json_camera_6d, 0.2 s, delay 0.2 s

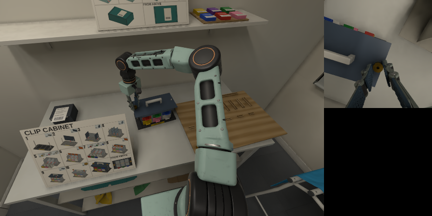R -160 -14 817, 0 68 74, -60 59 -54, 26. Base. Head -12 47. Camera 740, 0 -68 -73
{"arm": {"position": [-0.160, -0.014, 0.817], "rotation": [0.801, 0.442, -0.404, -0.598, 0.590, -0.542], "gripper": 0.026}, "base": [0.000, 0.000, 0.000], "head": [-0.211, 0.824]}

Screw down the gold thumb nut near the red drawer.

{"arm": {"position": [-0.160, -0.014, 0.818], "rotation": [0.743, 0.493, -0.453, -0.670, 0.548, -0.501], "gripper": 0.020}, "base": [0.000, 0.000, 0.000], "head": [-0.212, 0.824]}
